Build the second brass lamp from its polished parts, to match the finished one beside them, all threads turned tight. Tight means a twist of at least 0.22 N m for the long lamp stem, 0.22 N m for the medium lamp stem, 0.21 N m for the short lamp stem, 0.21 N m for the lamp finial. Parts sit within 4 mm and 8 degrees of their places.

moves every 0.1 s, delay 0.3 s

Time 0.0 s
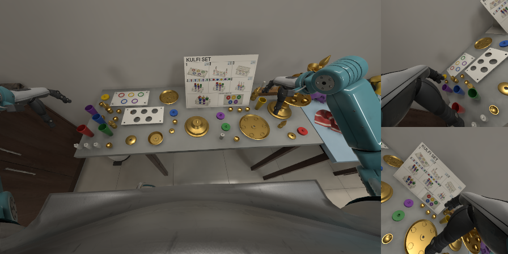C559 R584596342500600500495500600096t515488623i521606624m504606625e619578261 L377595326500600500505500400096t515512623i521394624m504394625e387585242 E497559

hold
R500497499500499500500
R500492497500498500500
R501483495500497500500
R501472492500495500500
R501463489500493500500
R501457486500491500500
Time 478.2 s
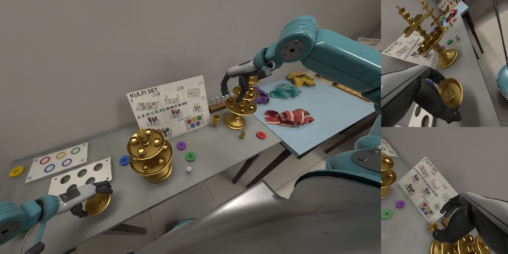C549 R541568351500600500439500580042t515518624i524575625m507575625e619539300 L417629277500600500445500417076t515500625i524408625m506410625e373551200 E474549

L518453515500496500500e498489516
L517453516500496499500
L517453516500496499500
L517453515500496500500
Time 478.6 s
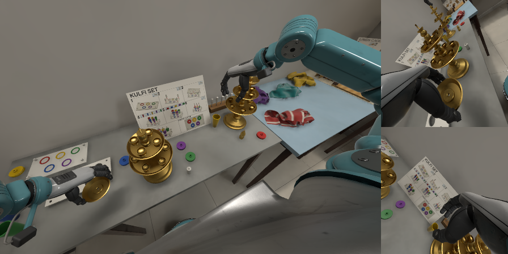C549 R541568351500600500439500580042t515518624i524575625m507575625e619539300 L424609284500600500450500413076t515500625i524408625m506410625e372546205 E474549

L518454516500496500500
L520455517500496500500
L521456519500496500500e507479535
L524460522500496500500e511477539
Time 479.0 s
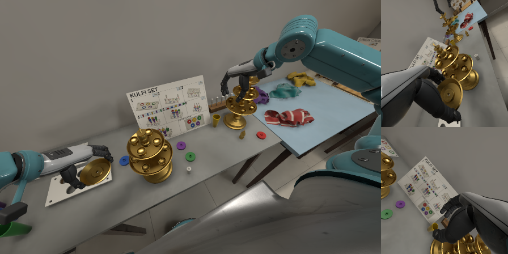C549 R541568351500600500439500580042t515518624i524575625m507575625e619539300 L432589290500600500456500410076t515500625i524408625m506410625e373540216 E474549

L528465525500496500500e515480543
L532477529500496500500e519484545
L535489532501497500500e524490546
L534500531501498500500e524496541
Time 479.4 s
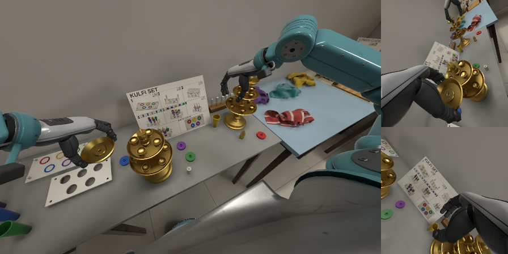C549 R541568351500600500439500580042t515518624i524575625m507575625e619539300 L443569300500600500462500407076t515500625i524408625m506410625e377531233 E474549

L531508527e523499534
L522509519501499500500e518502524
L513506511e510503513
L505504505
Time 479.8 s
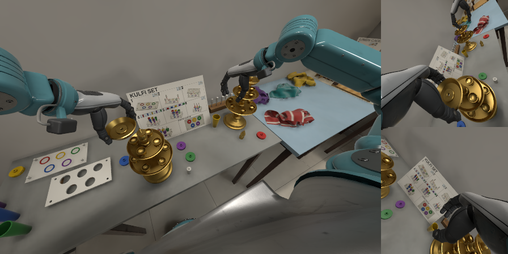C549 R541568351500600500439500580042t515518624i524575625m507575625e619539300 L457568313500600499465499406076t515499625i524408625m506410625e388528251 E474549

hold
hold
hold
hold
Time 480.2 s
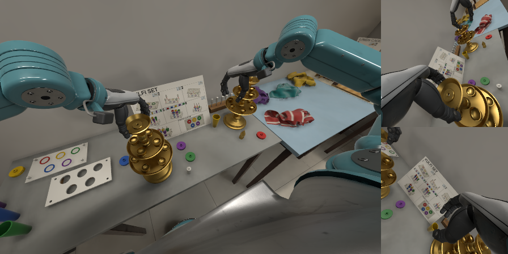C549 R541568351500600500439500580042t515518624i524575625m507575625e619539300 L461570317500600500466500406076t515499625i524408625m506410625e391529255 E474549

L500502499
L500505499
L500506500
L500506500
L500505500
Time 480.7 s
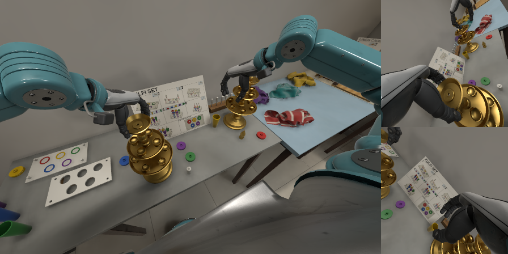C549 R541568351500600500439500580042t515518624i524575625m507575625e619539300 L461571316500600500466500406076t515499625i524408625m506410625e390530254 E474549

L499504500
L499502500
hold
hold
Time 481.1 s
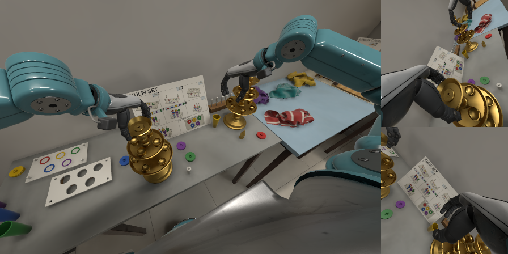C549 R541568351500600500439500580042t515518624i524575625m507575625e619539300 L461574316500600500466500406076t515499625i524408625m506410625e390531254 E474549

L500504500
L500508500
L500509500
L500506500
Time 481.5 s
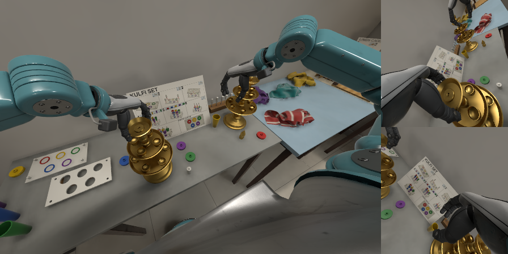C549 R541568351500600500439500580042t515518624i524575625m507575625e619539300 L461574316500600500466500406076t515499625i524408625m506410625e390532254 E474549

L501503500
hold
hold
hold
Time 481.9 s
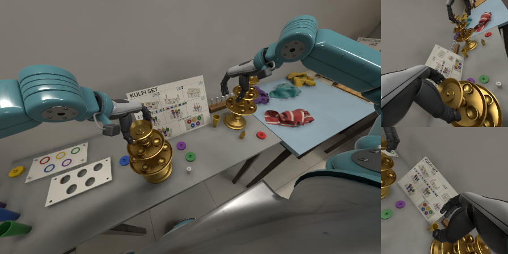C549 R541568351500600500439500580042t515518624i524575625m507575625e619539300 L461578316500600500466500406076t515500625i524408625m506410625e390534254 E474549

L500500500t500491501i500505501m500505500
Lt501500500i500500501m500501500
Lt500501500i500499500m500499500
Lt500501500i500499500m500498500
Lt500501500i500498499m500498500
Lt500502500i500497500m500497500
Lt500508499i499495501m500490500
Lt500509499i500494501m500489500
Lt500505500i500495500
Li500496499
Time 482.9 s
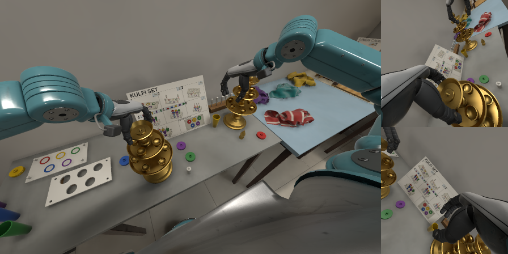C549 R541568351500600500439500580042t515518624i524575625m507575625e619539300 L461578316500600500466500406084t515504624i524403625m506406625e390534254 E474549

Lm501499500
hold
hold
hold
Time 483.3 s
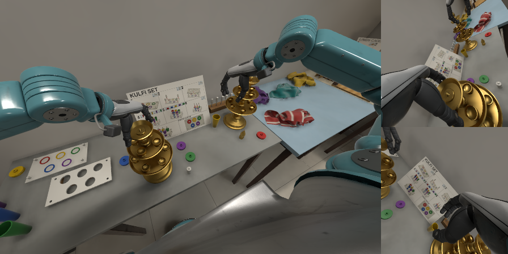C549 R541568351500600500439500580042t515518624i524575625m507575625e619539300 L461578316500600500466500406096t515510623i524396625m506396625e390534254 E474549

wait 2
L500497500
L500492500
L500484500500502500500
L500476500500505500500
L500476500500512500500
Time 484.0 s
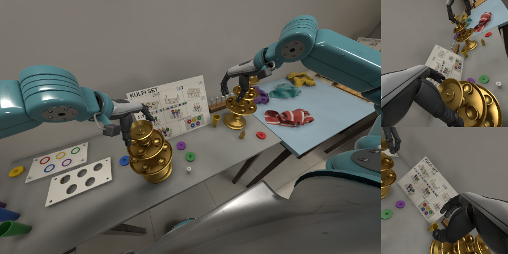C549 R541568351500600500439500580042t515518624i524575625m507575625e619539300 L461575316500600500465500406096t515510623i524396625m507396625e390533254 E474549

L500482500499520500500
L499488500499526500500
L499492500500530500500
L500494500500530500500
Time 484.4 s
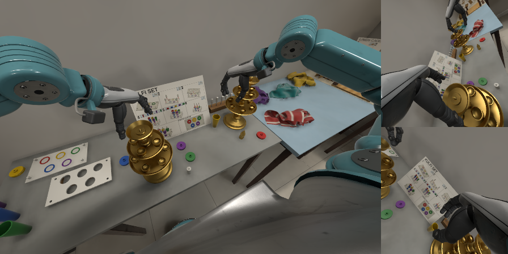C549 R541568351500600500439500580042t515518624i524575625m507575625e619539300 L461566316500600500445500416096t515510623i524396625m507396625e390530254 E474549

L500496500500529500500e505504506
L500497500500523500500e506503507
L500498500500516500500
L500499500500509500500
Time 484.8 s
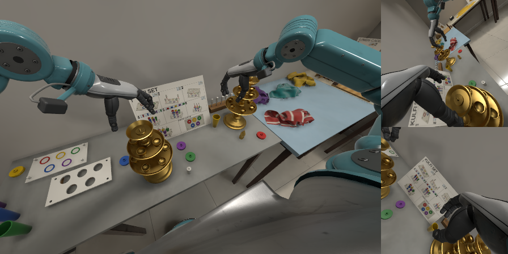C549 R541569351500600500439500580042t515518624i524575625m507575625e619539300 L461564316500600500415500447096t515510623i524396625m507396625e391533255 E474549

hold
hold
hold
B500498500
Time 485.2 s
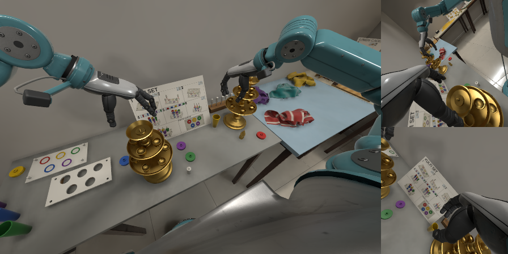C549 R541569351500600500439500580042t515518624i524575625m507575625e619539300 L461563316500600500410500457096t515510623i524396625m507396625e392534257 E474549

B500490500
B500479500
B500469500
B500460500
B500451500
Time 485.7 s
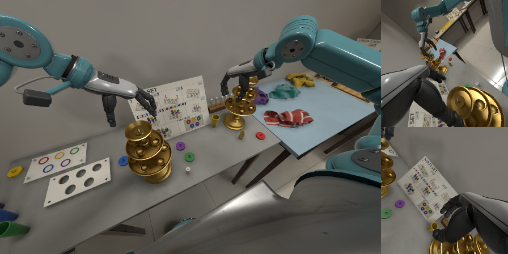C549 R541568351500600500439500580042t515518624i524575625m507575625e620539300 L461563316501600500410501456096t515510623i524396625m507396625e393534257 E475549

B500444500
B500439500
B500436500
B500435500
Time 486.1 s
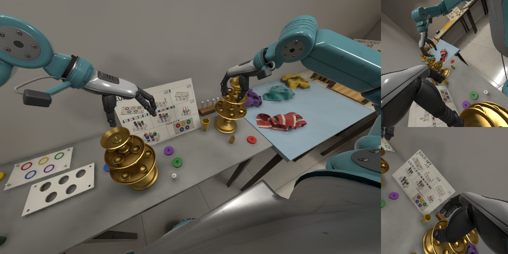C549 R541568351500600500439500580042t515518624i524575625m507575625e619539300 L461563316500600500410500456096t515510623i524396625m507396625e393534257 E474549

B500436500
B500437500
B500441500
B500446500
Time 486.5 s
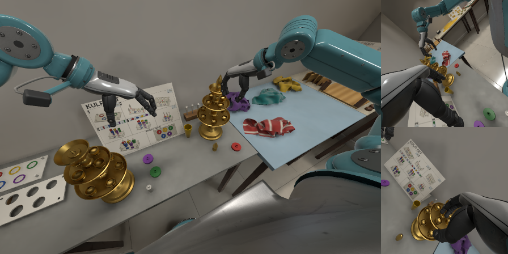C549 R541569351500600500439500580042t515518624i524575625m507575625e619539300 L461563316500600500410500456096t515510623i524396625m507396625e392534257 E474549

B500453499
B500462500
B500471500
B500481500
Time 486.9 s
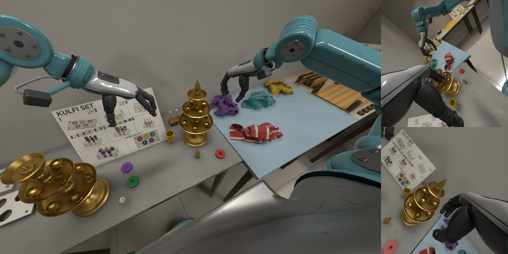C549 R541569351500600500439500580042t515518624i524575625m507575625e616539299 L461563316500600500410500456096t515510623i524396625m507396625e390534256 E474549

B500492500
hold
hold
hold
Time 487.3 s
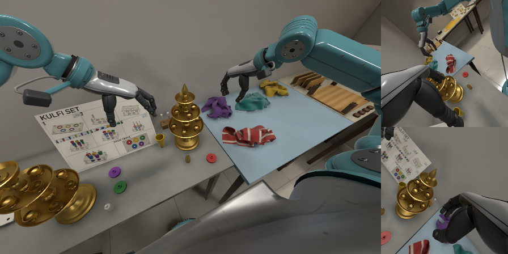C549 R541569351499600500439500580042t515518624i524575625m507575625e618539300 L461563316500600500410500456096t515510623i524396625m507396625e392534256 E474549

hold
hold
hold
hold
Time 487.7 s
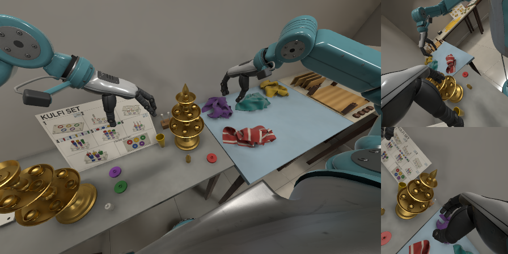C549 R541569351500600500439500580042t515518624i524575625m507575625e618539300 L461563316500600500410500456096t515510623i524396625m507396625e392534257 E474549

hold
L502501495t500496501i500502501m500501500
L505504490t500489501i500508501m500507500
L512514489t500485501i500512501m500512500
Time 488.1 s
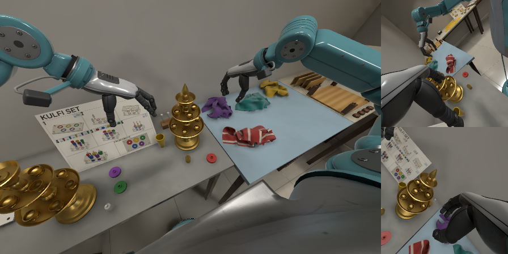C549 R541569351500600500439500580042t515518624i524575625m507575625e619539300 L461563316500600500410500456096t515510623i524396625m507396625e392534257 E474549

L519525491t500488500m500512500
L525535496t500489500m500512500
L528542501t500488500i500506499m500512500
L529545504t500488500i500509499m500512500
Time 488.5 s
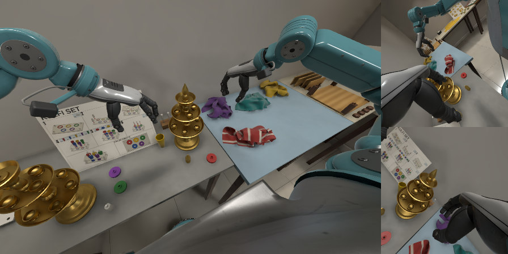C549 R541568351500600500439500580042t515518624i524575625m507575625e619539300 L466569312500600500410500456073t515496625i523408627m507407625e392536257 E474549

L529545506t500496500i500509500m500511500e518519514
L529544507t500498500i500510500m500505500
L529544507t500498500i500505500m500503500
L529545507i500505500
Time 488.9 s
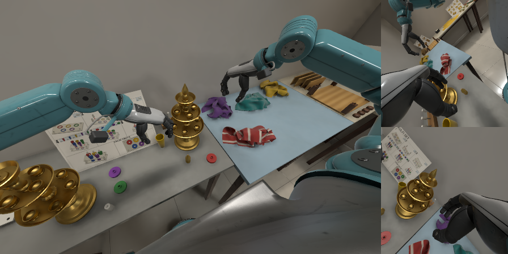C549 R541569351500600500439500580042t515518624i524575625m507575625e619539300 L479591314500600499410500456049t515484625i523418626m507423625e398545262 E474549

L528545508501501500500i500501500m500503500
L527545509t501492499i500505499m500505499
L524545511t500499500i500502500m499500500
L519543515t500501500m500498500e528520507
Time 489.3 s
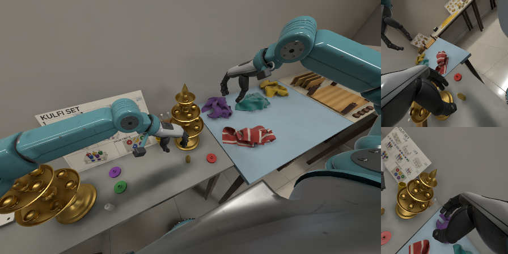C549 R541569351500600500439500580042t515518624i524575625m507575625e619539300 L490608317500600499410500457043t515482625i523423626m507425625e409556268 E474549

L513538517
L506526516
L500515512
L498506507
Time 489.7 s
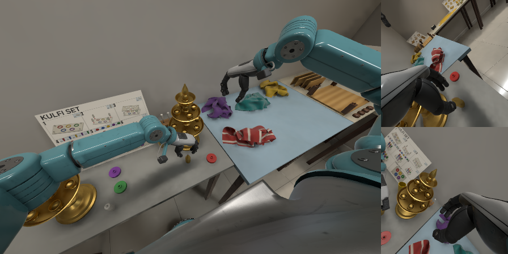C549 R541569351500600500439500580042t515518624i524575625m507575625e619539300 L499627323500600499410500457041t515481624i523425626m507425625e421565270 E474549

hold
hold
hold
hold
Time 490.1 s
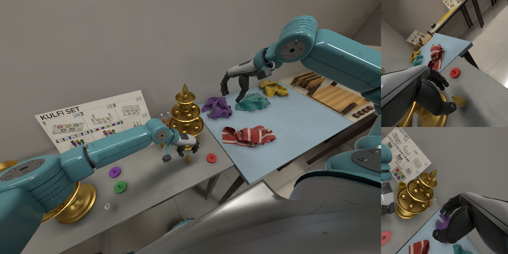C549 R541569351500600500439500580042t515518624i524575625m507575625e619539300 L499630326500600500410500457041t515481624i523425626m507425625e424567271 E474549

L499506500
L499514500
L500523500
L500529500
L500532500e512521493
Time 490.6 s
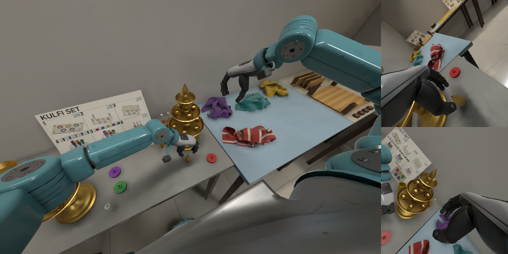C549 R541569351500600500439500580042t515518624i524575625m507575625e619539300 L499632326500600500410500457041t515481624i523425626m507425625e425568270 E474549

L500530500e513521492
L500522500
L499514500
L500507500
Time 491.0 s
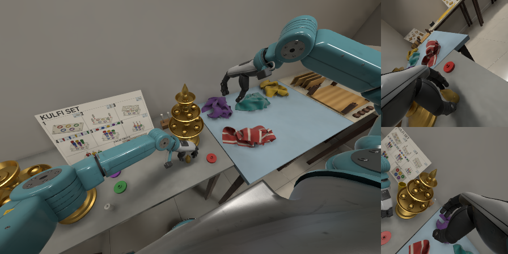C549 R541568351500600500439500580042t515518624i524575625m507575625e619539300 L499646326500600500410500457041t515481624i523425626m507425625e430576267 E474549

hold
hold
hold
Lt500495500i500506500m500505500
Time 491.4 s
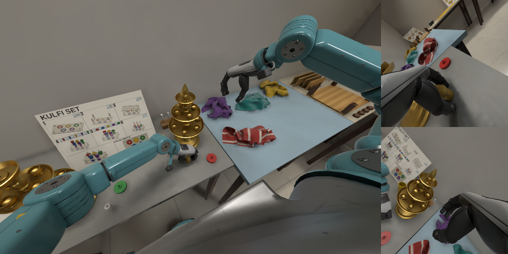C549 R541568351500600500439500580042t515518624i524575625m507575625e619539300 L499649326500600500410500457041t515481624i523425626m507425625e431578267 E474549

hold
Lt500495500i500506500m500505500
Lt500496500i500506500m500505500
Lt500496500i500506500m500505500
Lt500496500i500506500m500505500
Lt500495500i500506500m500505500
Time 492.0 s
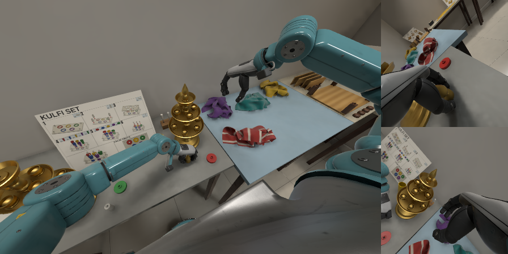C549 R541568351500600500439500580042t515518624i524575625m507575625e619539300 L499649326500600500410500457031t515476624i523432626m507430625e431578267 E474549

Lt500495500i500501500m500505500
Lt500500499m500505500
Lt500498500i500504499m500501500
Lt501488497i499510498m499505498
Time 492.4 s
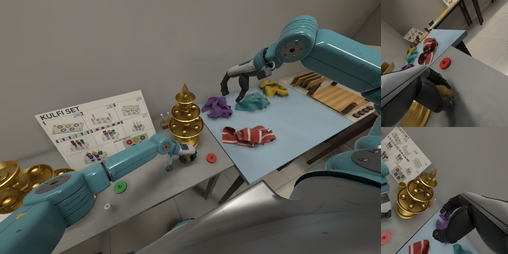C549 R541568351500600500439500580042t515518624i524575625m507575625e619539300 L499649326500600500410500457021t515472625i524437626m507437625e431578267 E474549

Lt502476493i498514496m499509496
Lt503469488i497517494m499512494
hold
Li497518493m500512494
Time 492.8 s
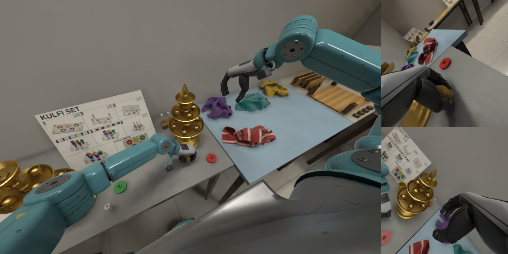C549 R541568351500600500439500580042t515518624i524575625m507575625e619539300 L499649326500600500410500457018t515471625i524438626m506439625e431578267 E474549

hold
L500498500t504471489
L500494500
L500487500
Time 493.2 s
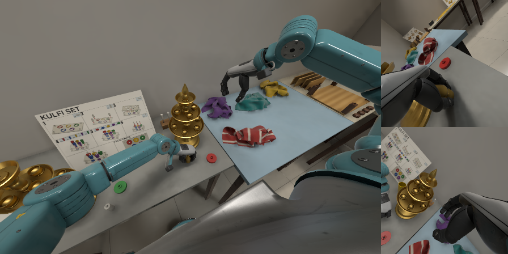C549 R541568351500600500439500580042t515518624i524575625m507575625e619539300 L499649326500600500410500457016t514470624i524438626m506439625e431578267 E474549

L500479500
L501470498500496500500
L502463495499491500500
L502458490499484500500
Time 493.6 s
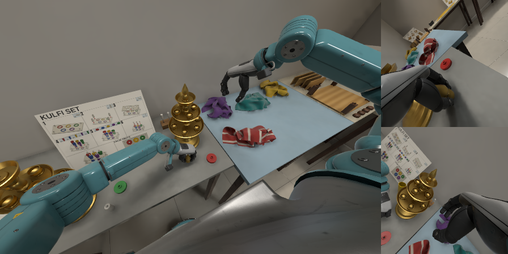C549 R541568351500600500439500580042t515518624i524575625m507575625e619539300 L499645326500600500410500457017t514470624i525439626m507439625e429576267 E474549

L500454486499476501500
L493452483500470500500
L484452483500468499500t505470488
L475454484500468499500
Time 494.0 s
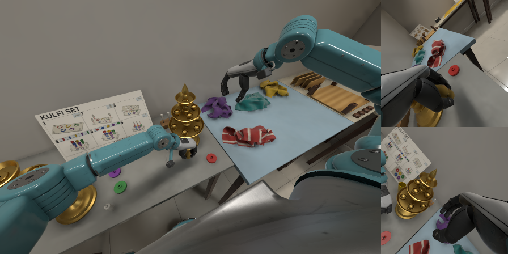C549 R541568351500600500439500580042t515518624i524575625m507575625e619539300 L499626322499600500422499438017t514471624i525439626m507439625e420570268 E474549

L470456485499469500500
L467458485499469500500
L466460485499470501500e487484499
L465460486499470501500e489481501
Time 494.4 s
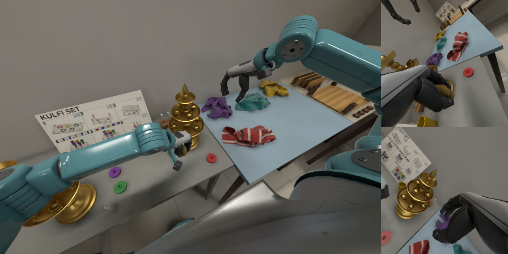C549 R541568351500600500439500580042t515518624i524575625m507575625e619539300 L490606315500600500459501409016t515470624i525439626m507439625e411566265 E474549

L465460486499470500500e491479502
L465460485499470500500e490467504
L466460485498471501500e489452505
L465459486498471501500e488444501
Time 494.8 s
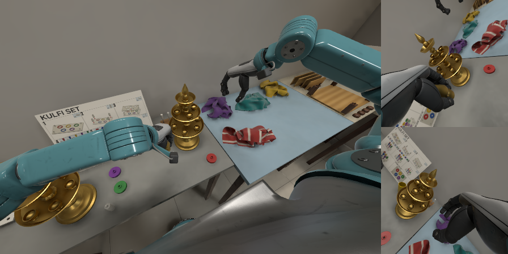C549 R541569351500600500439500580042t515518624i524575625m507575625e619539300 L475589309501600501502501400016t515470624i525439626m507439625e406559264 E474549

L465459486498470501500e487442496
L465459486499470500500t506470488e490443491
L464459487499470500500e490443485
L465462491498472500500e492447481
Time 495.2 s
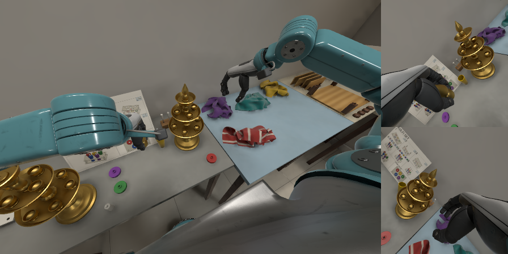C549 R541569351500600500439500580042t515518624i524575625m507575625e619539300 L461574303501600501539501408016t515470624i525439626m507439625e400537264 E474549

L468467497498475500500e494457481
L475476503499482500500e498469485
L485487509499491501500e499481491
L492495509e502490497
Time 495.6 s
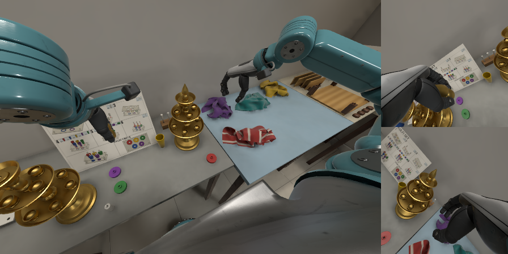C549 R541569351500600500439500580042t515518624i524575625m507575625e619539300 L445556299501600501577500436017t516471624i525438626m507440625e396516257 E474549

hold
hold
hold
R500498500 L500498500
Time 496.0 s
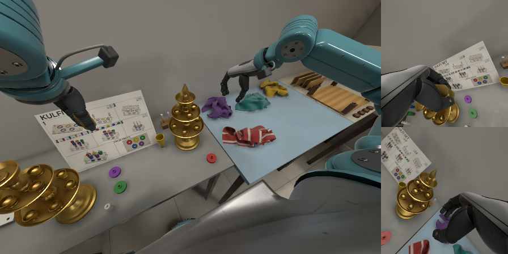C549 R541569351500600500439500580042t515518624i524575625m507575625e619539300 L440553302500600500582500442017t516471624i525438626m507440625e396511254 E474549

R500493500e500496500 L501493500e500501502
R500487499e500490500 L501486499e500495501
R501481499e499486500 L501480499e501487499
R501476499e498487502 L500475499e502481497
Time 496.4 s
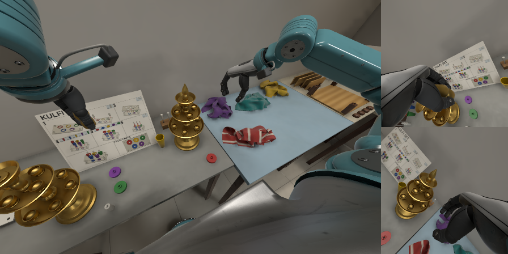C549 R541568351500600500439500580042t515518624i524575625m507575625e618539300 L440552302500600500581500442017t516471624i525438626m507440625e396512255 E474549

R500478500e497488502 L500477500e502482497
R500482501e498488501 L500482501e501484498
R499481500e498486501 L500481500e501483498
R500481500e499484500 L500480500e501482498
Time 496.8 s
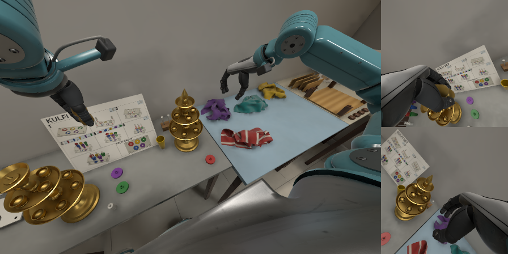C549 R540566352500600500439500580042t515518624i524575625m507575625e617541302 L440550303500600500581500442017t516471624i525438626m507440625e396512256 E474549

R500480500e499484500 L500480500e501481498
R500479500e499483500 L500478500e501479498
R500478500e499481500 L500477500i496519493m499511496e501479498
R500478500e499481500 L500477500e501479498
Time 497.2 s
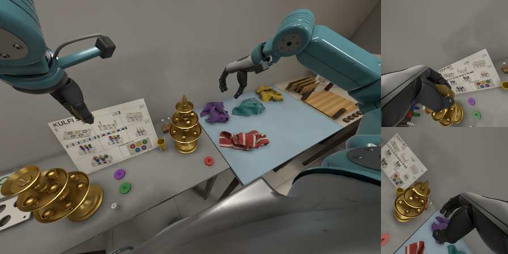C549 R539567354500600500439500580042t515518624i524575625m507575625e615543304 L439551305500600500581500442017t516471624i525438626m507440625e396514257 E474549

R500478500e499482500 L500478500e501479498
R500479500e499482500 L500479500e501479498
R500480500e499483500 L500479500e501480498
R500481500e499484500 L500480500e501482499
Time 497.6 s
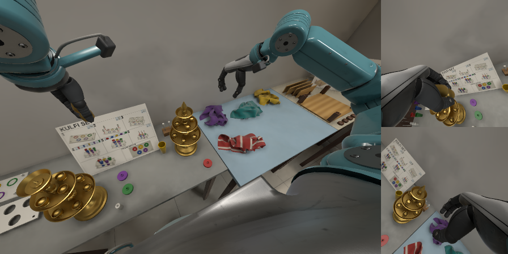C549 R539567355500600500439500580042t515518624i524575625m507575625e614545306 L438551306500600500581500442017t516470624i525438626m507439625e396514257 E474549

R500483500e499484500 L500482500e500483499
R500487500e500484499 L500486500e500484499
R500492500e500489499 L500492500e499489500
hold
